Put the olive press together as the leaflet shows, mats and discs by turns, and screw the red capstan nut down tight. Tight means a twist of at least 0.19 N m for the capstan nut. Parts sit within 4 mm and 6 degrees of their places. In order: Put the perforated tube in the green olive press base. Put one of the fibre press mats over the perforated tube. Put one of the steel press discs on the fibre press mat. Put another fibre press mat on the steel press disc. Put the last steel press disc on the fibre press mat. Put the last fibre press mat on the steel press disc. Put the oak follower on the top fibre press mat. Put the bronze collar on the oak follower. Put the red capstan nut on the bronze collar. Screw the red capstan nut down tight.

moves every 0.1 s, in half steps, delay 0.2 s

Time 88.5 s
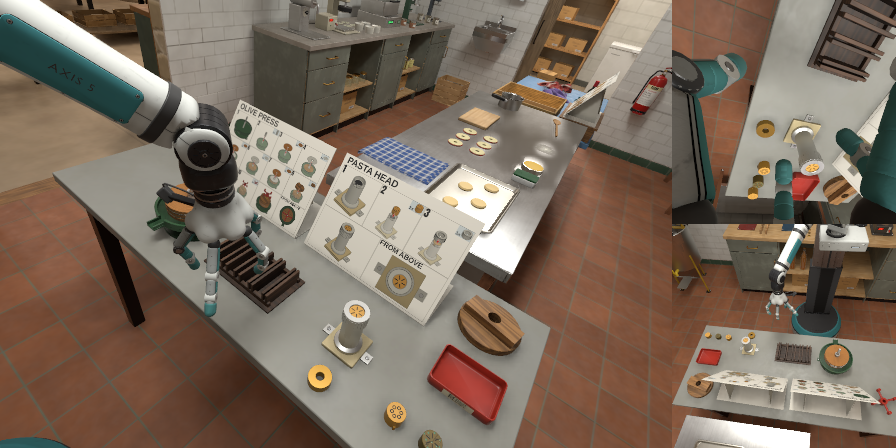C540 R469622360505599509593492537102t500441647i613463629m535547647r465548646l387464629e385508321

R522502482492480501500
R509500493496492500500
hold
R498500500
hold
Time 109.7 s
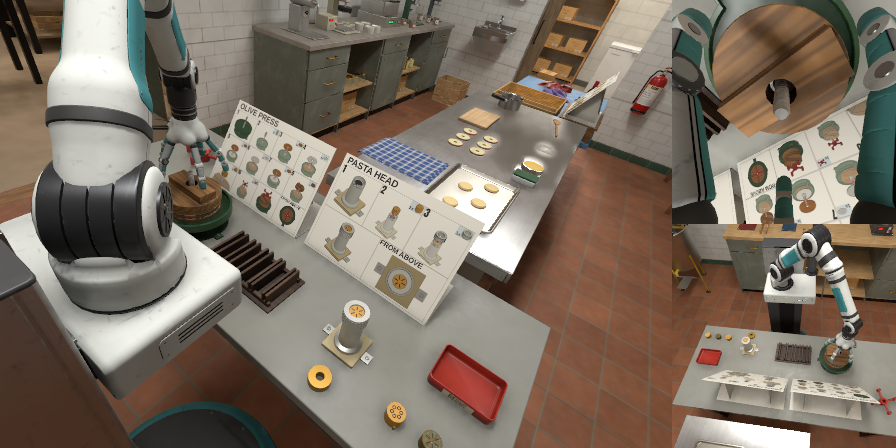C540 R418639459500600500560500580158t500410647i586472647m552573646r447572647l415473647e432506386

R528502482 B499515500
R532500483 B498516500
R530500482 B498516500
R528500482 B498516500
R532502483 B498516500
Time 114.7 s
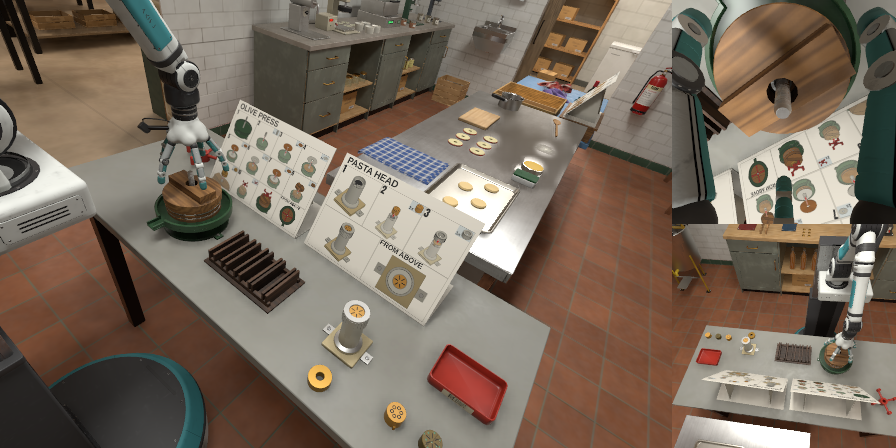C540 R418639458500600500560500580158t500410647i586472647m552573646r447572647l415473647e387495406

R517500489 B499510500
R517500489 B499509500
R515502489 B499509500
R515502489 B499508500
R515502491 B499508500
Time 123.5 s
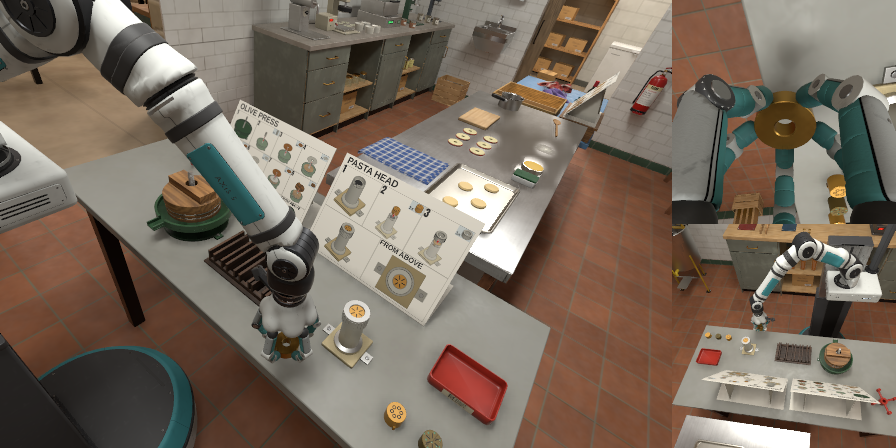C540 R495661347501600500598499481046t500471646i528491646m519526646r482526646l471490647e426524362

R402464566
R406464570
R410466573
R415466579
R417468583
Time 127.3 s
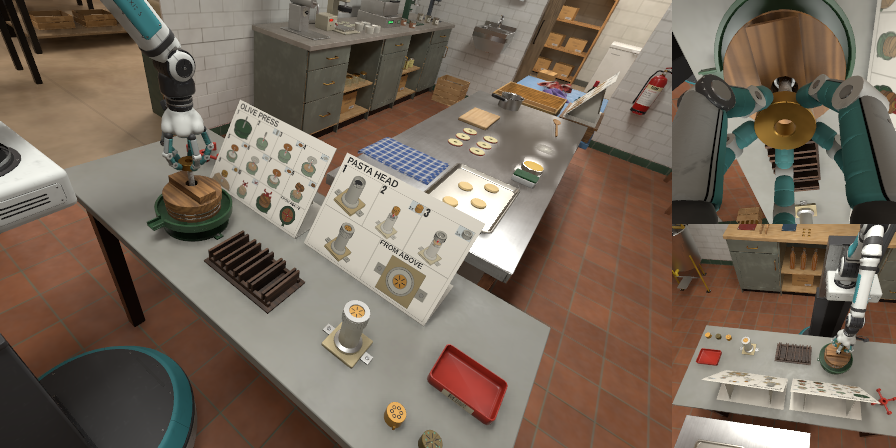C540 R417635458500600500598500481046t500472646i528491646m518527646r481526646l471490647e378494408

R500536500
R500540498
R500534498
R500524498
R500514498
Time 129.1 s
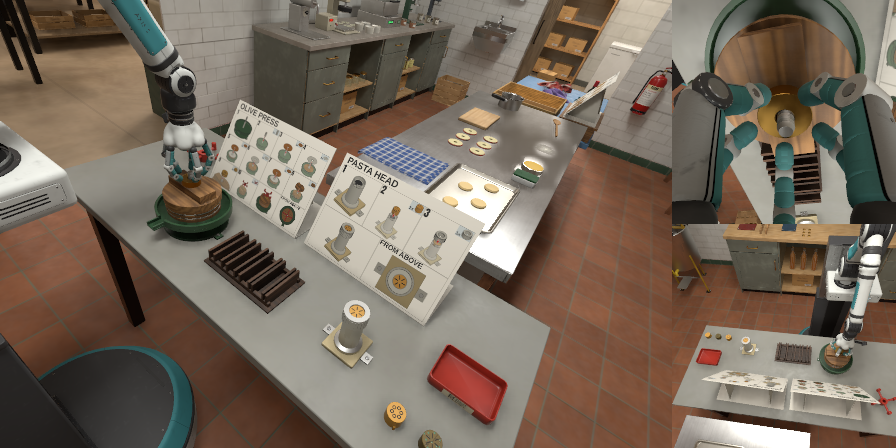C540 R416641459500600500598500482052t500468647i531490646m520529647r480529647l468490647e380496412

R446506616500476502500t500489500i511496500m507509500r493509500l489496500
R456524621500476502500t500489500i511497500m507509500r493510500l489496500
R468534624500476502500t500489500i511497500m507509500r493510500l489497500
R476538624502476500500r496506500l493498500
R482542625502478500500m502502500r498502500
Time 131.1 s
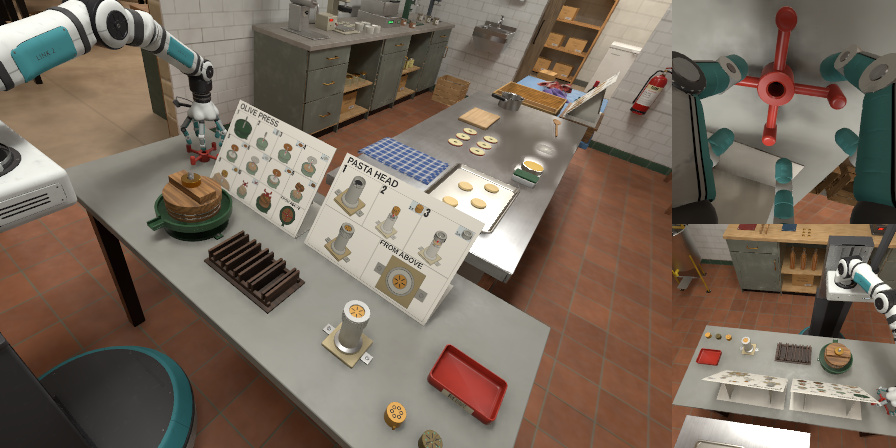C540 R400665549500600499590501544099t500443647i554482647m534547647r466547647l446483647e377556462

R500498496
hold
R500498496
hold
hold
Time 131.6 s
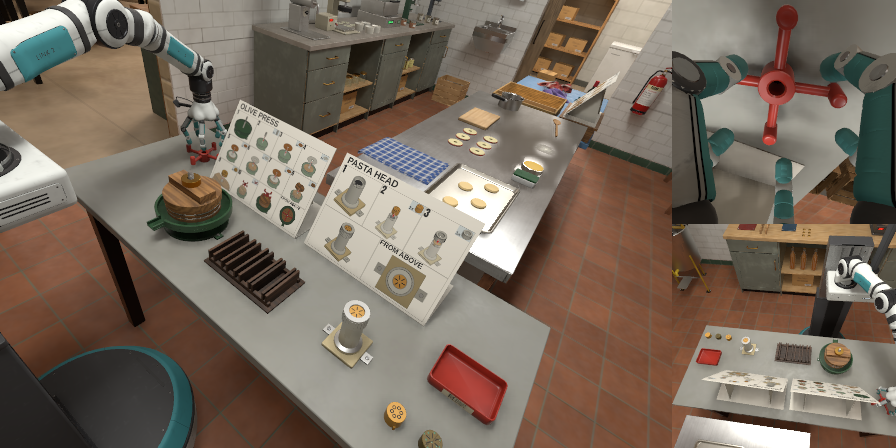C540 R400665549500600500590500544099t500443647i554482647m534547647r466547647l446483647e377555462

R500508498t500503500i497501500m498498500r502498500l503501500
R500518498t500505500i495502500m497496500r503496500l505501500
R500532498t500505500r503496500
R500540498t500505500i495501500m497496500r503496500l505502500
R500544496t500505500i495501500m497496500r503496500l505502500
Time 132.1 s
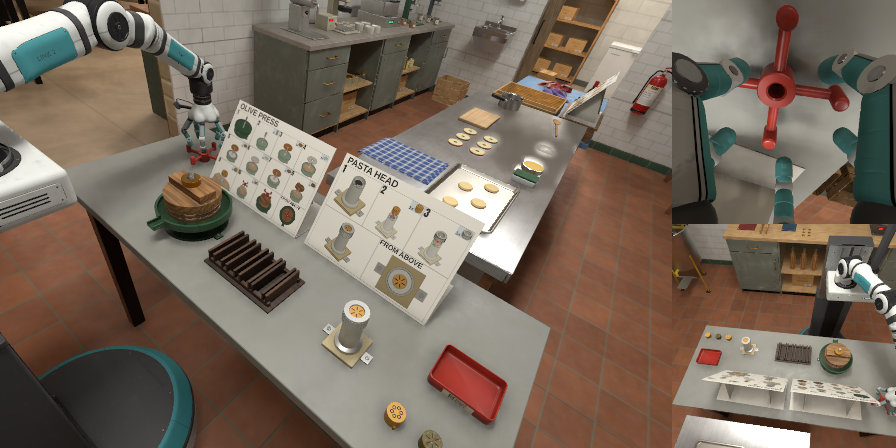C540 R400668549500600500590500544093t500446647i551484647m532544647r468544647l449483647e377557462

R500542498t500505500i495501500m497496500r503496500l505502500
R500534498t500506500i495502500m497496500r503496500l505502500
R500522498t500506500i495502500m497495500r503496500l505502500
R500510498t500506500i495502500m497495500r503496500l505502500
Rt500506500i495502500m496495500r503496500l505501500
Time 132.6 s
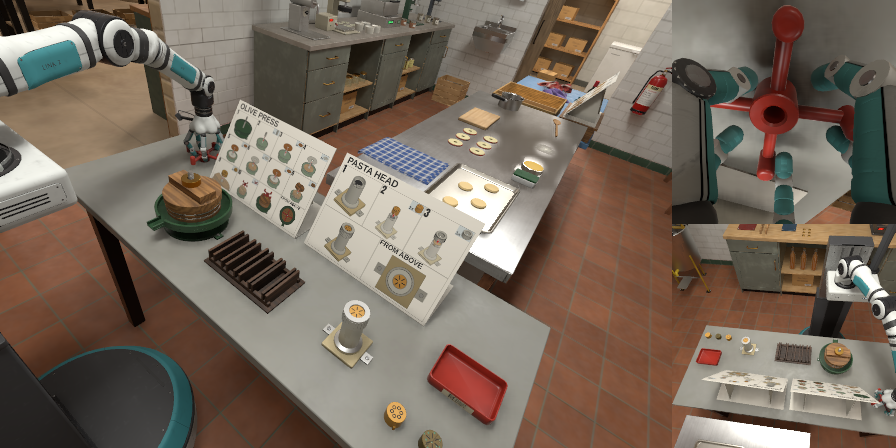C540 R400678549500600499590501544078t500455647i544485647m528539647r472539647l456486647e377565463

Rt500506500i495502500m496495500r503496500l505501500
Rt500506500i495502500m496495500r503496500l505501500
Rt500500499i495501500m496495500r503496500l505502500
Ri495501500m496495499r503496500l505502500
Ri495501500m496495500r503496500l505502500
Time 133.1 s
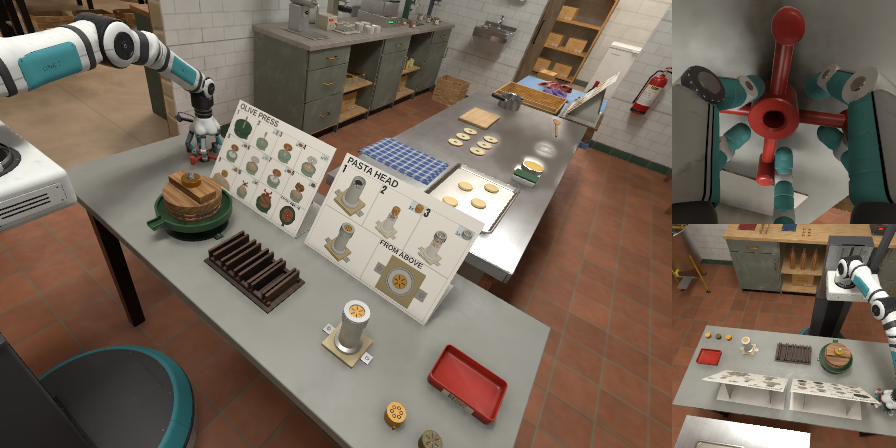C540 R400679549500600499590501544063t500462647i537488647m523532647r476533647l463488647e377566463

Ri495502500m497495500r503496500l505502500
Ri495502500m497496500r503496500l505502500
Rt500499500i495502500m497495500r503496500l505502500
Ri495502500m497495500r503496500l505502500
Ri495502500m497495500r503495500l506501500
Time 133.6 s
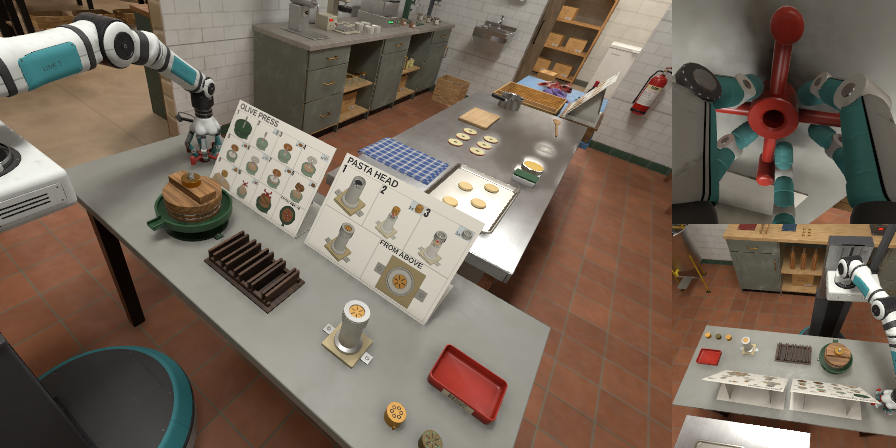C540 R400679549500600500590500544053t500460646i530490647m518525647r480527647l471491647e377566463

Ri495502500m497495500r503495500l506501500
Ri495502499m496495499r503495499l501500499
Ri499500499m496495499r504495499
Rm497495499r503496500
Rm498495500r503496500
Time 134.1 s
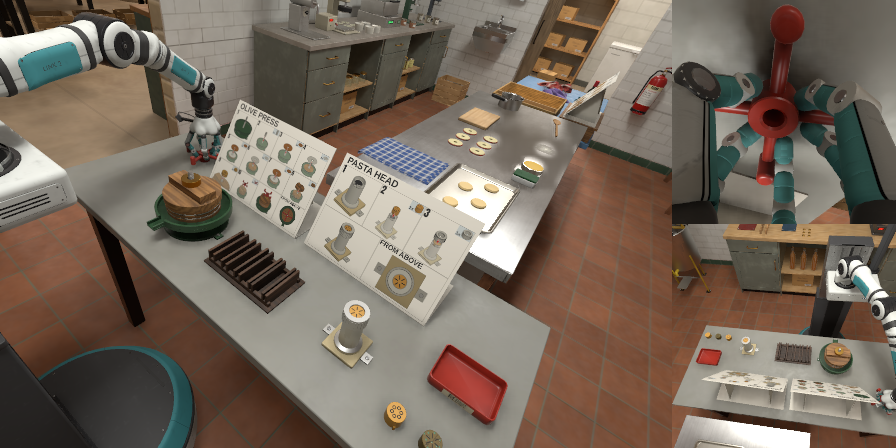C540 R400679549500600500590500544043t500459646i525493647m513518647r485521647l474492647e377566463

Rm498495500r503496500
Rm498495500r503495500
Rm497495499r503495500
Rm497494499r503495500
Rm497494499r503494499
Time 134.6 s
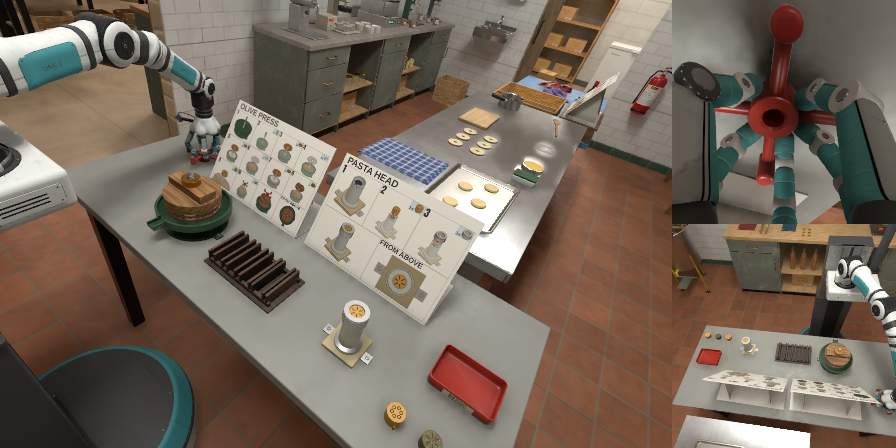C540 R400679549500600500590500544035t500459646i525492647m509514647r490515647l473492647e377566463

Rm497494499r503494499
Rm500499499r503494499
R500500496r504494499
Rt500502499i497501499m497495497r503496497l503501499
Rt500508498i489503495m492487493r507489492l511503495
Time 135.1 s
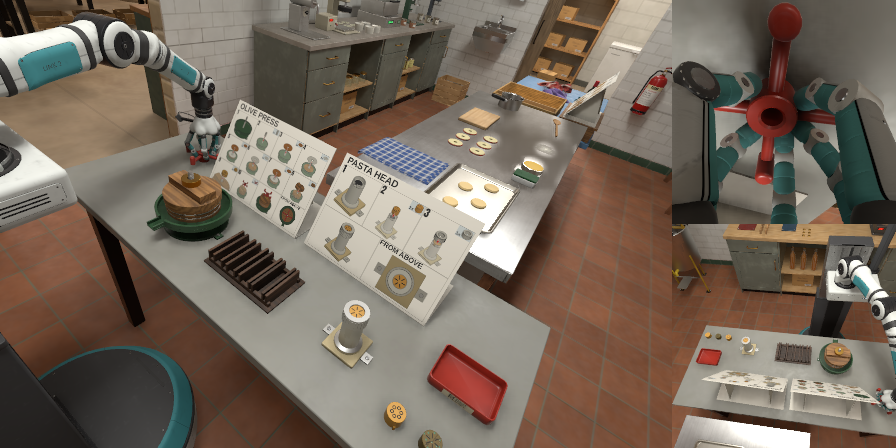C540 R400679549500600500590500544029t500458647i525492647m507511648r493511648l474492647e377566463

Rt500514495i481506490m487482487r511484486l518505491
Rt500516495i479507489m486481485r513482485l520506490
R500498498t500516495i481507490m488482486
R500488498r511483487
R500476496502498500500
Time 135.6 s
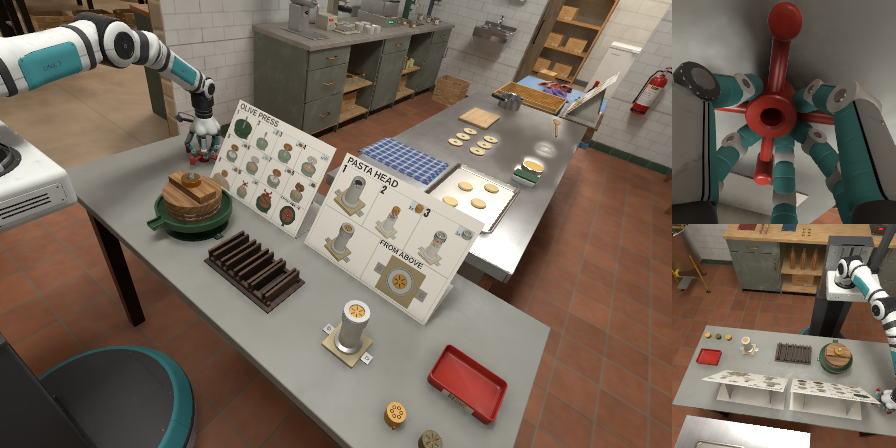C540 R400679549500600499590501544024t500460646i523492646m505508646r494509646l476492646e377566463

R499452490502496498500m489481486
R498432478500494500500
R496420455500488500500
R496426429500482500500
R495434409500478500500
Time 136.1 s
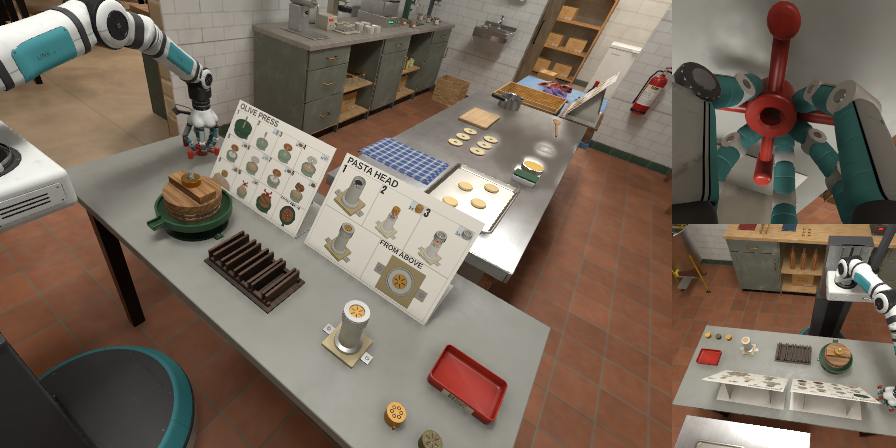C540 R399667544500600500587500549024t500459646i523492646m505508647r494509646l475492646e377550460

R498442398498476502500m490481486r510483488
R501444392498474502500
R503446390498474500500
R507448390498474500500
R511448391498474502500
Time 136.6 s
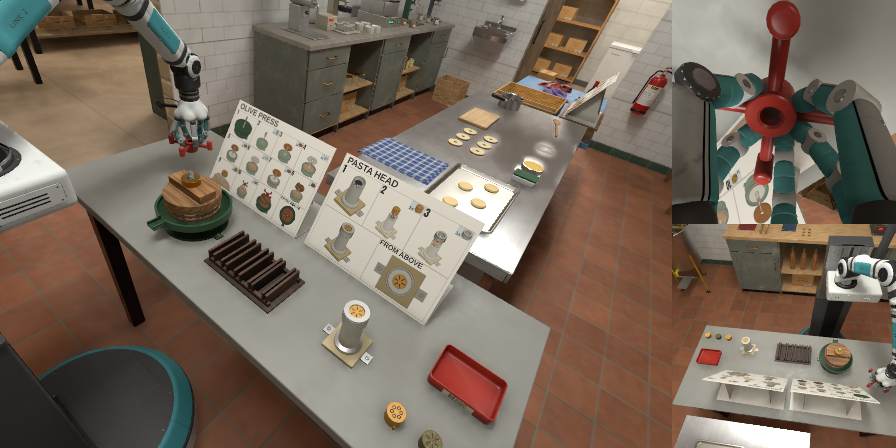C540 R399653521500600501576499565024t500459646i523492646m505508647r494508646l475492646e376525449

R517448389498474502500
R519448389498474500500
R525450392498474500500
R531450394498474500500r509484487
R539452397498476502500
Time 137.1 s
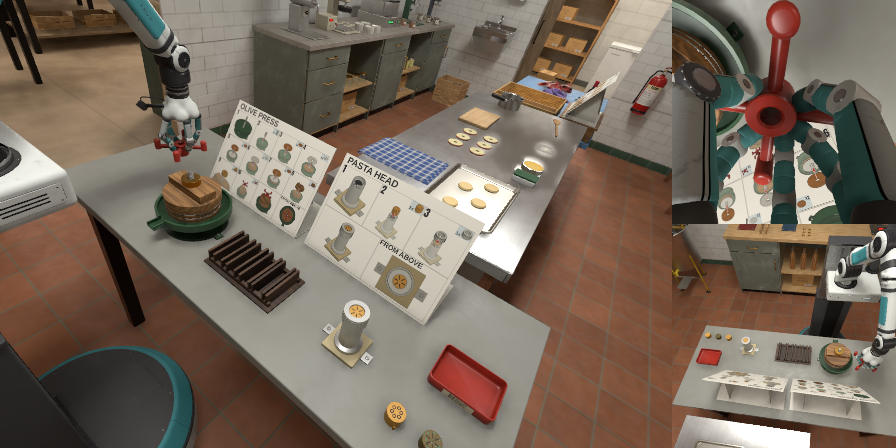C540 R402640492501600501558499581024t500459646i523492646m505508647r494508646l476492646e375505429

R544454401498476502500
R549466412498476500500m491481485r508484488l520506489
R550476426498478500500
R542488447498484500500
R531494468498490500500
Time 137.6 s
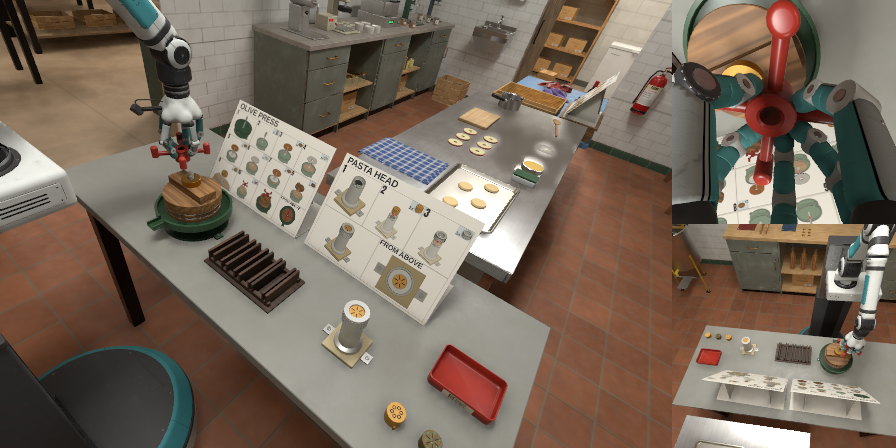C540 R414629465500600501536499593024t500459646i523492646m505508646r494508646l476492646e375492407

R515498485
hold
Rt500517494m491481486r508484489
hold
hold
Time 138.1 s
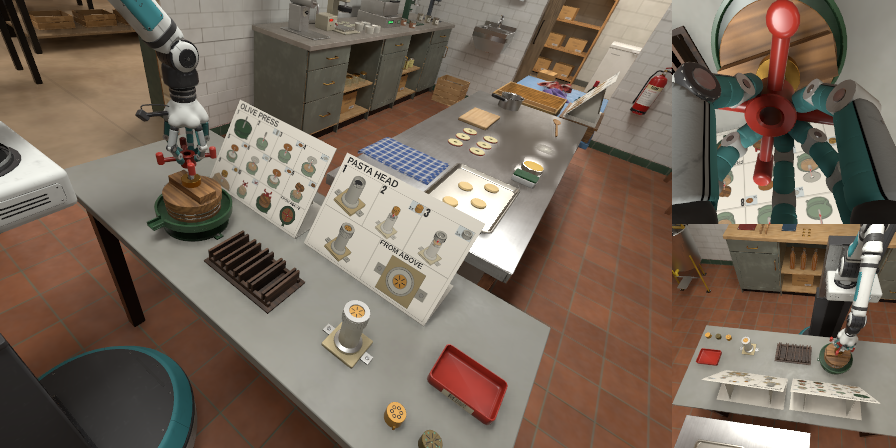C540 R418629461500600501532499595024t500459646i523492646m505508646r494508646l476492646e376492405

hold
R500498500
Rr507484489
R500498500
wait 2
R500508502496500502500
R500520504494500501500m492480486r507485490
R500524504494500501500
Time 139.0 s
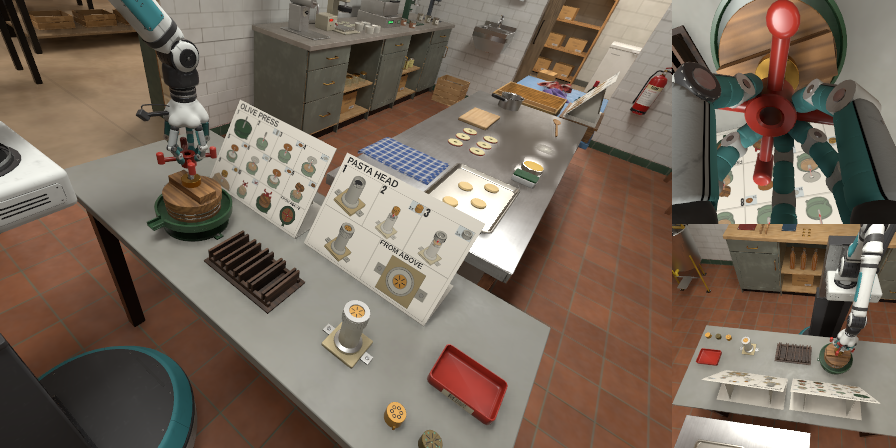C540 R418629461500600500532500595024t500459646i523492646m505508646r494508646l476492646e376492405

R500522502496500502500
R500518500
R500514498
hold
R500502498
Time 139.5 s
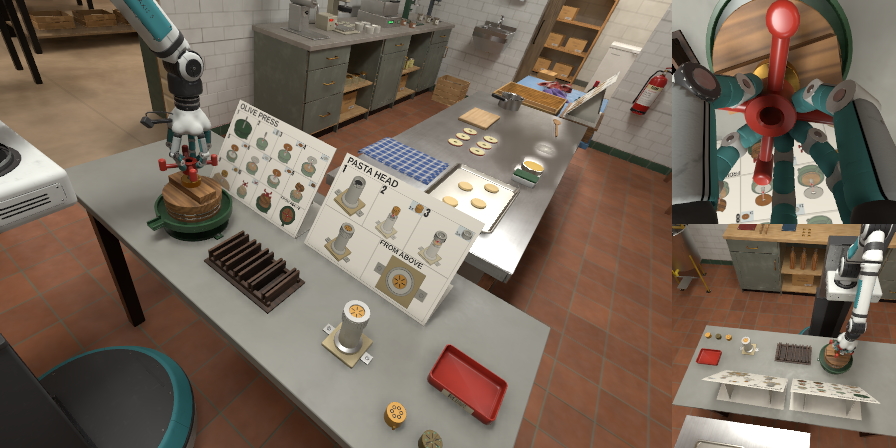C540 R418635462498600496532504595024t500459646i523492646m505508646r494508646l476492646e379495411

R500502498500502500500
R502502498500506500500r506485491l520505490
R504502498500520500500
R506502497500538500500
R509502493500562500500
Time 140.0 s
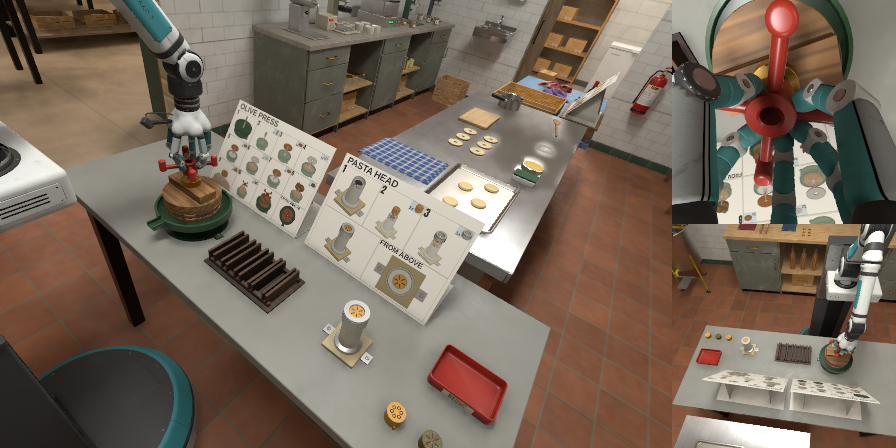C540 R418635462499600497536504593024t500459646i523491646m505507646r494508646l476492646e380495411

R509502491500582502500
R509502489500594502500
R509502487500598500500
R505502484500600500500
R503502484500602500500
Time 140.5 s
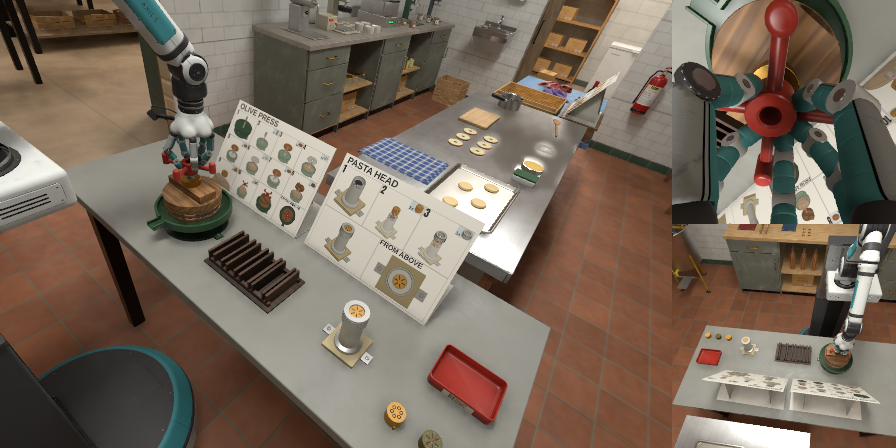C540 R421636460496600498586504550024t500459646i523491646m505507646r494508646l476492646e381496410

R501502484500602500500
R497502484500602500500m492480486r505485491
R495502484500600500500
R493502485500600500500
R491502487500602500500
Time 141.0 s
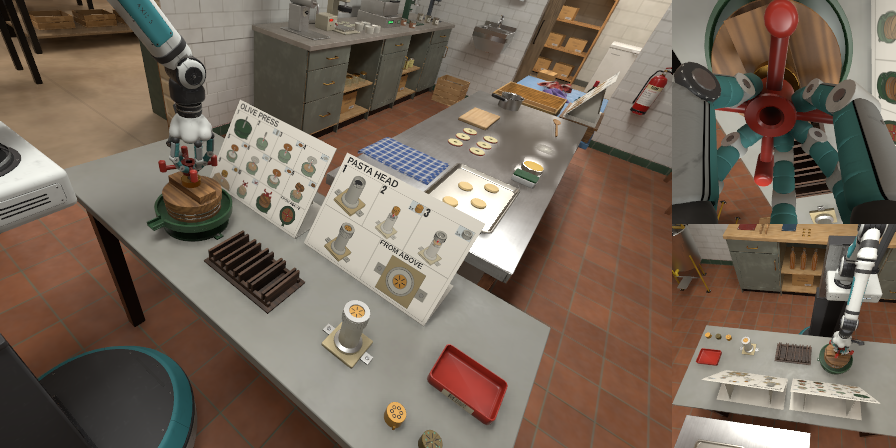C540 R421636457497600502592504460024t500459646i523491646m505507646r494508646l476492646e381494408

R489502489500602500500
R487502491500598500500
R487502493502596500500
R486502497502590500500
R488502499500580500500t500518493r504486491l520504489
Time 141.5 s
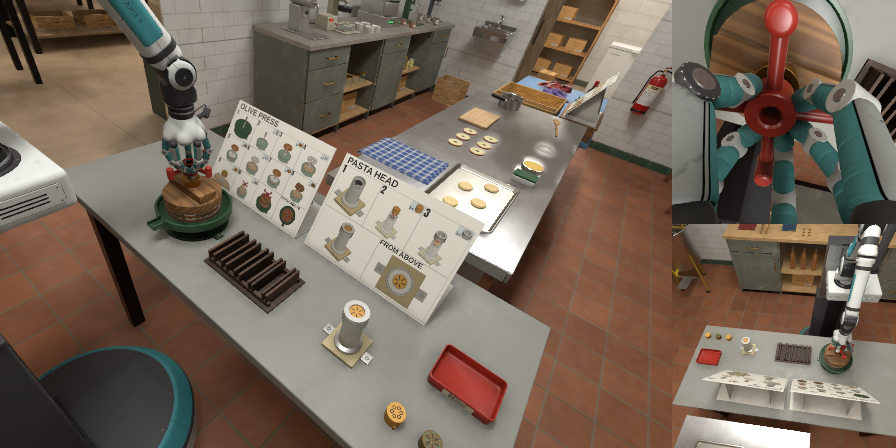C540 R418636454500600504524504403024t500459646i523491646m505507646r494508646l476492646e378493405

R492502499500558500500
R494502500500538500500
R496502498500518500500
R498500498500506500500
hold
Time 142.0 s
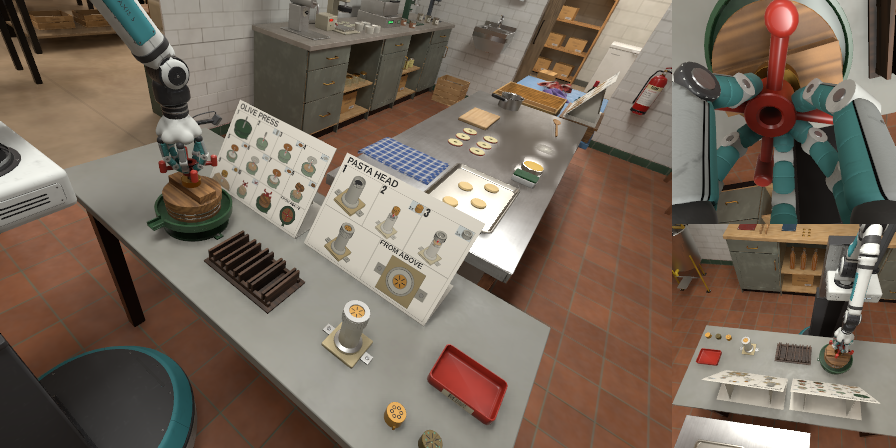C540 R416636454502600503469504405024t500459646i523491646m505507646r494508646l476492645e376492405

hold
R500504498t500510497i490505495m496489493r502492496l512502495
R500502498t500501500i499500500m500499500r500499500l501500500
R500500498t500499500i501500500m501500500r500501500l499500500
R500498498m501500500r499500500
R500492498t500500499i500500499m501500499r499500499
R500480498t500500499i500500499m501501499r499501499l500500499
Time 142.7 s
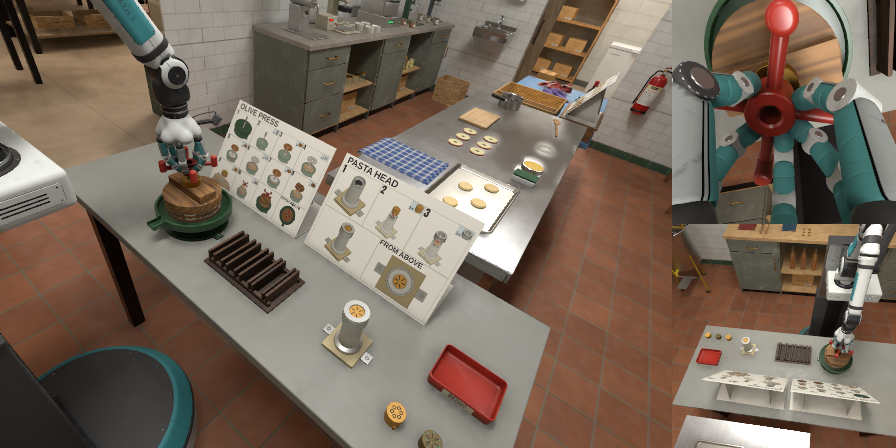C540 R416636454502600503468504405027t500457647i524490646m506508647r493509647l474491646e376492405

R500462498t500496500i504499500m503504500r497504500l496499500
R499450494t500492500i512497500m507510500r493510500l488496500
R494452479498500502500t500489501i515496501m510514501r490515501l486496501
R487464465496500504500t500489500i515496500m512517500r488518500l486496500
R489478467496500504500t500494500i510498500m511516500r489516500l491497500
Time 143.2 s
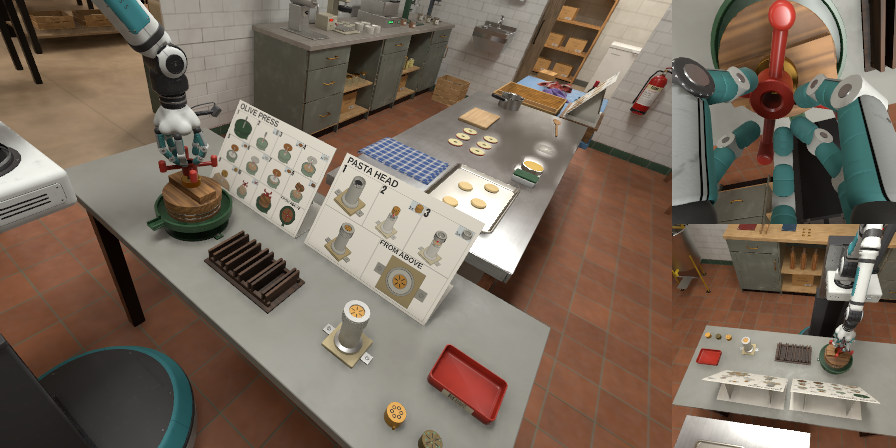C540 R416627453502600503468504405042t500450646i532489646m511514646r488515646l467489646e370489397

R492490475496500502500t500498500i506499500m510514500r490513500
Rt500501500m508511500r493510500
R498502496t500502500
Rt500503500r498503500
Rt500503500
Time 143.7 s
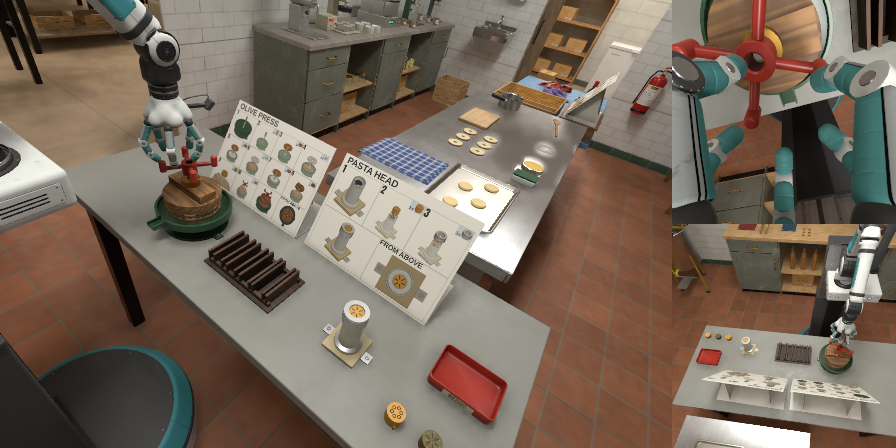C540 R413622447500600500468501405079t500443647i544486646m525534646r474535646l456485646e367487393

Rt500503500
Rt500503500
Rt500503500
Rt500503500
Rt500505501i499500501m500500501r500500501l500501501
Rt500521503i501501505m500500505r500501505l499502505
Rt500542501i489506507m492490508r509491507l511508508
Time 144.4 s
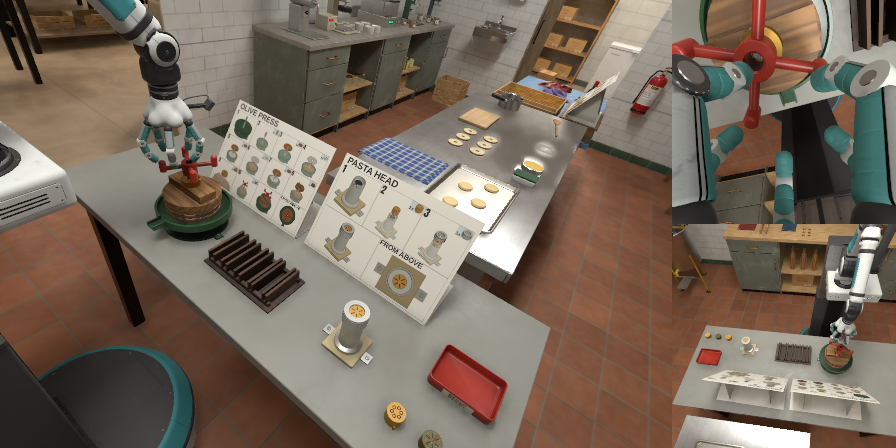C540 R413623447500600500468500405080t500449647i545486646m528538646r473538646l455485646e367487393

Rt500557491i483509507m488485507r513486507l517511507
Rt500552482i481509504m487484504r514485504l518511504
Rt500532484
hold
Rt500505496i498501499m499498499r501498499l503501499
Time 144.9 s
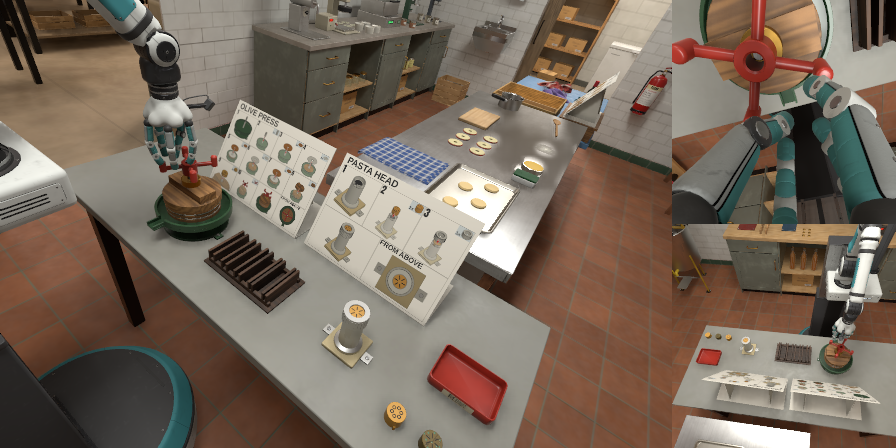C540 R413623447500600500468500405035t500509642i533493656m519528656r482529656l466495656e367487393

Rt500497502i494501493m496494493r503494493l505499494
Rt500492506i495499479m498496477r501495479l506497479
Rt500482512i499497462m501501461r498498462l504495461
Rt500484510i507495462m504504462r495505462l495494461
Rt500486509m503507475r497507474l492495478
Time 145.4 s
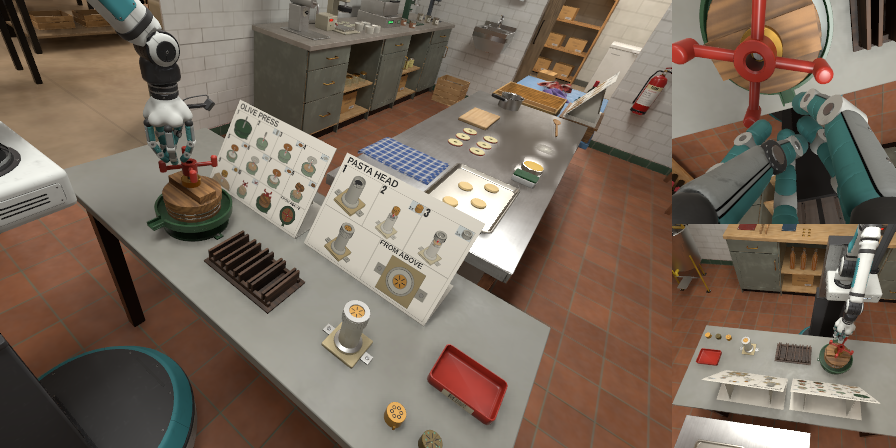C540 R413623447500600500468500405022t500519635i517497641m511514641r489516642l482498641e367487393

Rt500493504
Rt500495503r498503497l496499497
Rt500496502m501502499r499501499
R500506498
R500516498
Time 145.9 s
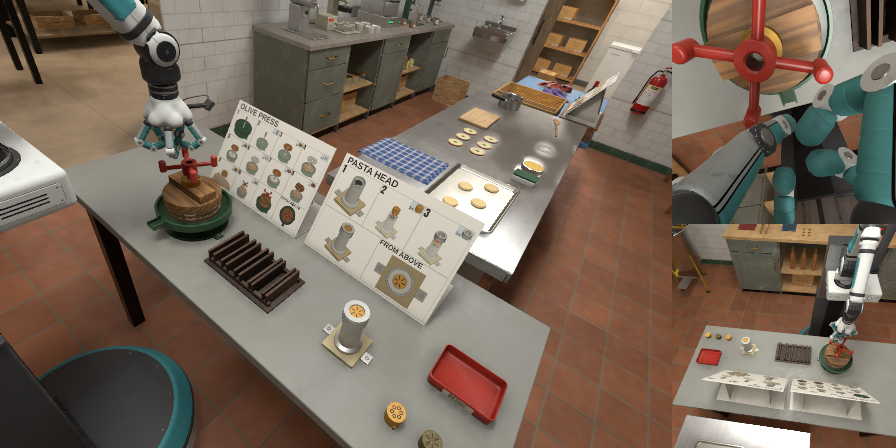C540 R413623447500600500468500405021t500503646i525492609m515521609r485522609l476492610e367487393

R500534500
R500552500
R491556507500498500500
R470542522500494500500
R458524541500490500500
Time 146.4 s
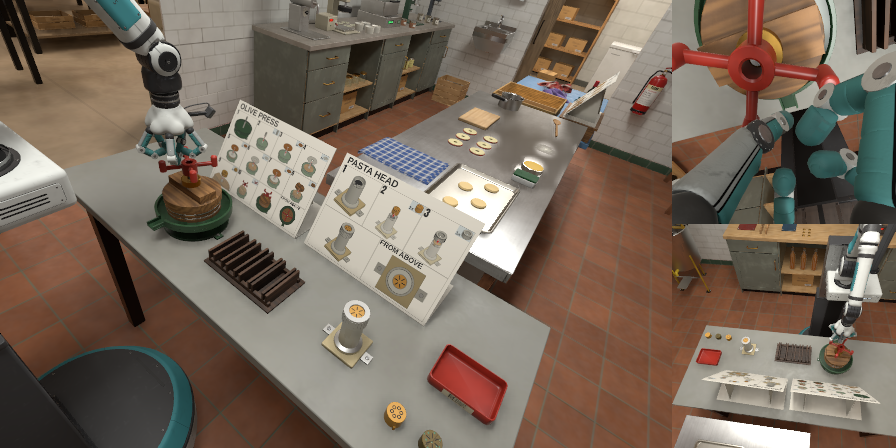C540 R413629447500600500468500405020t500500647i525492609m516522608r484522608l474492609e371489397

R465510563500486500500
R490504577502486500500
R520502576502486500500t500497501
R547502560502486500500
R569502540502486500500t500497502
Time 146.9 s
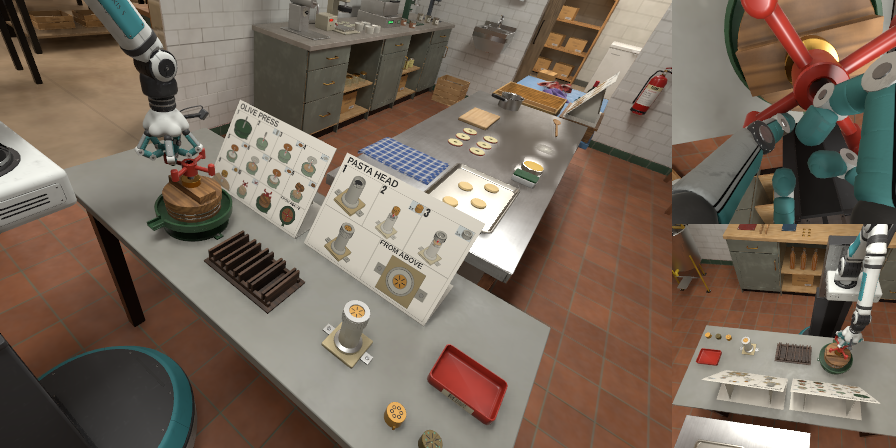C540 R407635460500600500477500403022t500502646i525492609m516522608r484522608l474492609e373492408

R577504510500486500500t500495503
R578504478500484500500t500495503
R560502449500484500500
R536502427502486500500t500499500
R507502418500486500500t500501499
